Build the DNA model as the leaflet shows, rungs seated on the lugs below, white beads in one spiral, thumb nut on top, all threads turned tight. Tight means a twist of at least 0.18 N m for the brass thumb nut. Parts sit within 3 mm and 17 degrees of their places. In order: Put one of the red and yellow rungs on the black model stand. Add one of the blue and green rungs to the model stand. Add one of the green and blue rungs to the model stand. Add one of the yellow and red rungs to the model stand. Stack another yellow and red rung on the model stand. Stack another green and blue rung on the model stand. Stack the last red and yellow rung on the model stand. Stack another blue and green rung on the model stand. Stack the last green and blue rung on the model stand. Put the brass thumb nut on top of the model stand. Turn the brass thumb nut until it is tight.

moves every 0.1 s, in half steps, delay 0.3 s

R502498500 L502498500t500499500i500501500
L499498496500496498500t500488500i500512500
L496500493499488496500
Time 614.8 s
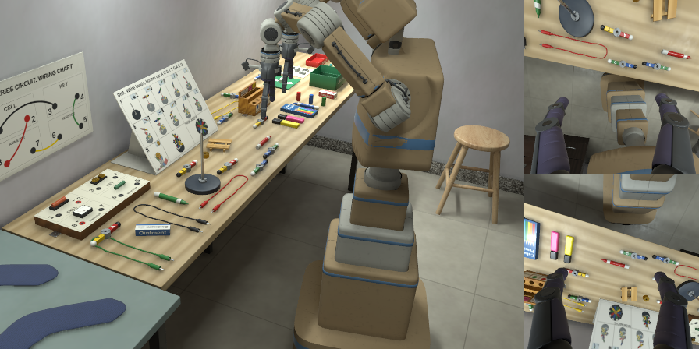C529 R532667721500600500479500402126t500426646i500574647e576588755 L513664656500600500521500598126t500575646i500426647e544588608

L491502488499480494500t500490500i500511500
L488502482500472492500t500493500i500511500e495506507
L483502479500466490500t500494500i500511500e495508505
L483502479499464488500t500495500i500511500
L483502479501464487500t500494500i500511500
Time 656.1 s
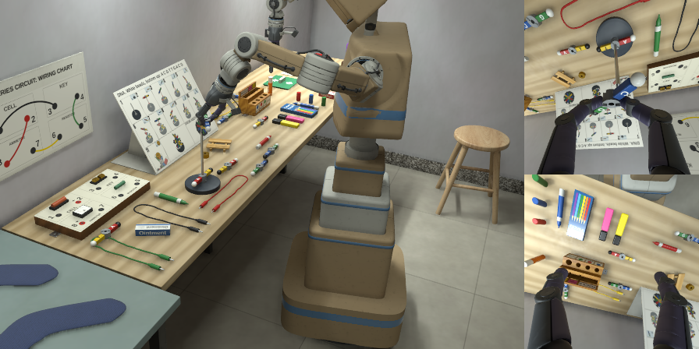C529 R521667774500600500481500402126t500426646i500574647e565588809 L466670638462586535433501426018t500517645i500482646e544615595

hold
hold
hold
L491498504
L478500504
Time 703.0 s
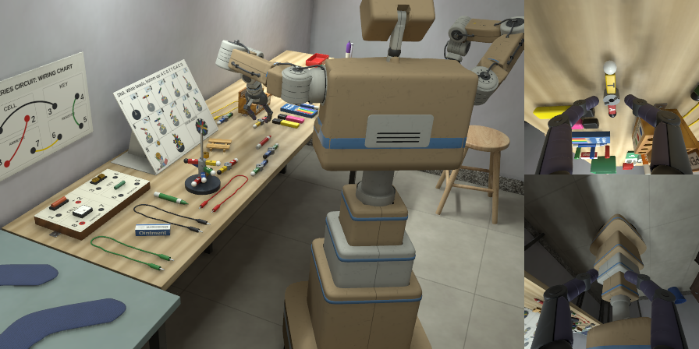C529 R672690730473593473570500429038t500472646i500527646e717612700 L510723765517593533411500545038t500527645i500473646e484637692

Lt500489500i500512500
hold
Lt500498501i500501500
Lt500495498i500510496
Lt500486494i500523490
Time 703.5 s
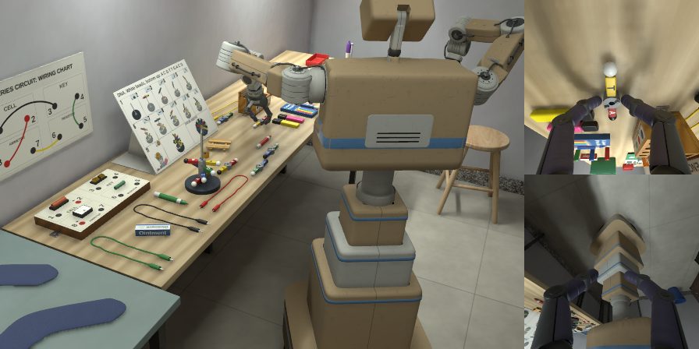C529 R672690730473593473570500429038t500472646i500527646e717612700 L510724765517593534411500545023t500520646i500480647e484637692

Lt500478489i500533483
Li500531484
Lt500478490i500532484
hold
hold
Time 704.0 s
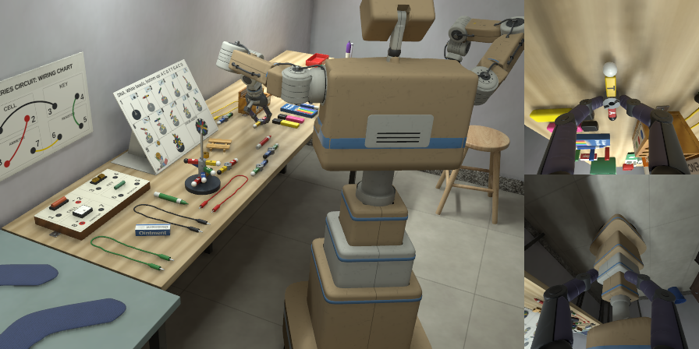C529 R672690730473593473570500429038t500472646i500527646e717612700 L510724765517593534411500545018t500518645i500483646e484637692

L502472498500496500500
L502444498500490500500e500466500
L508414494500480500500
L515400491500472500500
L527406486500466500500
L535424482500462500500
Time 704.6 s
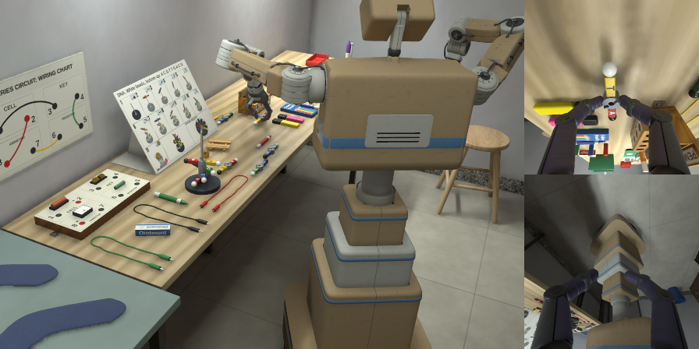C529 R672690730473593473570500429038t500472646i500527646e717612700 L510719765516593534410500543018t500517645i500483646e483634691

L541440480500460500500
L545448481498458500500
L547452479498458500500e545466525
L547452479500460500500e551454521
L543454478500460500500e559442517
